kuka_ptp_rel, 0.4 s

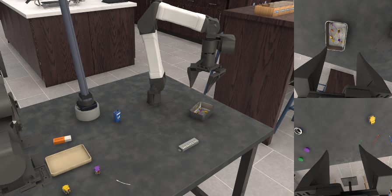R joints 1 25 74 82 90 -3, 397 -296 121, -1 0 -100, -6 100 0, 75. L joints -46 -11 115 76 87 59, 231 411 121, 4 -4 -100, -97 -26 -3, 75. Camera 892 -250 575, -75 46 -48, 52 85 0

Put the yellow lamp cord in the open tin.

END
